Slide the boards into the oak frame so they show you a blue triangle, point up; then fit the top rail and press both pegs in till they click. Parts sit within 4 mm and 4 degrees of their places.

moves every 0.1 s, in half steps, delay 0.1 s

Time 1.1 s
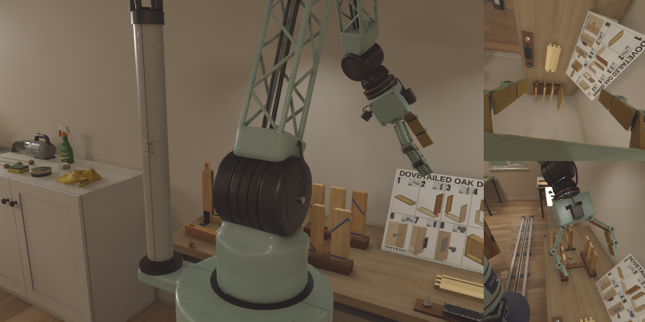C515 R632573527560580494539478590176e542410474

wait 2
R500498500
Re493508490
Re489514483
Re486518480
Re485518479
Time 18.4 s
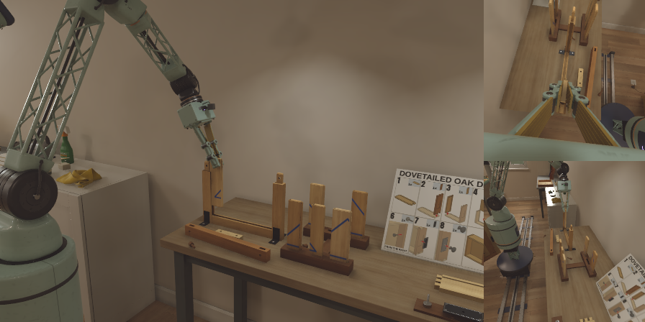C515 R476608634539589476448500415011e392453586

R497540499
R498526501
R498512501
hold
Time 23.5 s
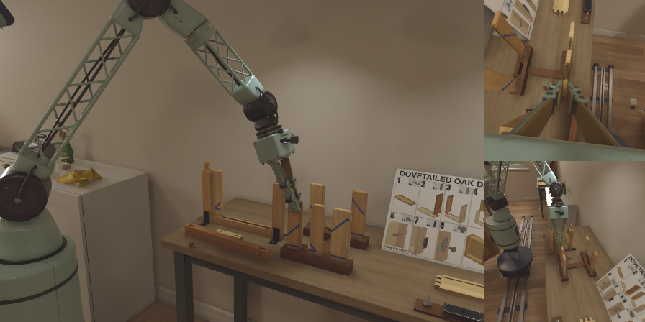C515 R544621563534592479448500415011e433462553

R500478500
R500454500
R500432500
R498412501
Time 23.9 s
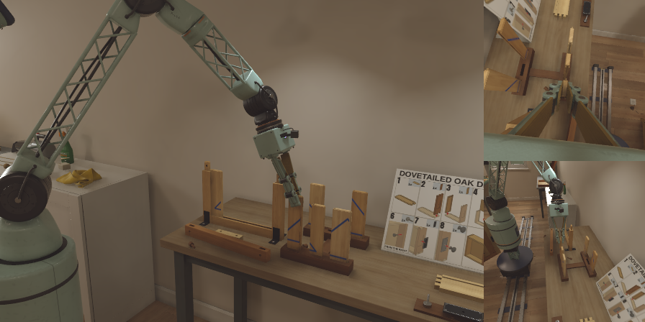C515 R544614563534592479448500415011e431460552

R497400502
R493390507
R489388512
R484390518
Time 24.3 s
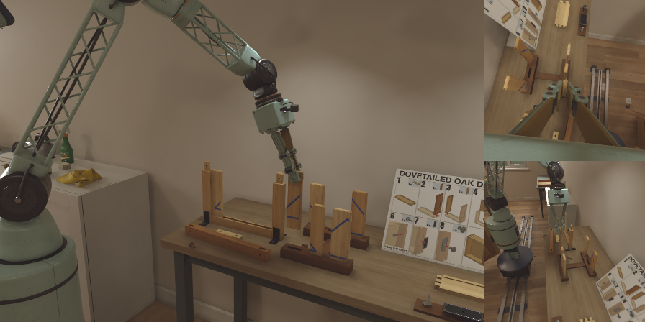C515 R542590564534592480448501414011e417452548

R479394526
R468402539
R454416553
R441442567
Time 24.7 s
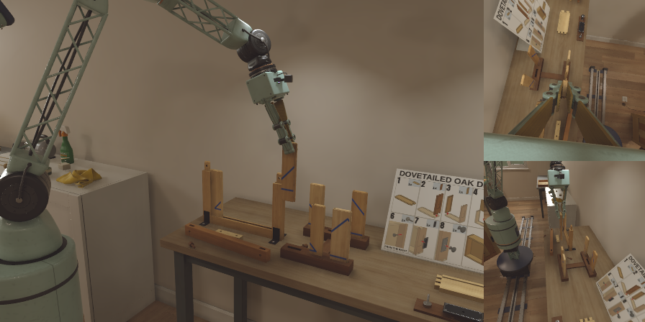C515 R536569572534592480448501415011e405446548

R432468578
R427490584
R423498586
R423500586
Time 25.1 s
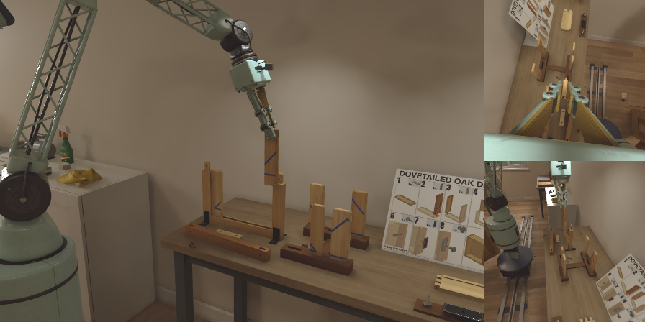C515 R523565586535591478448500415011e398444551

R423500586
R423500586
R423498586
R423498586
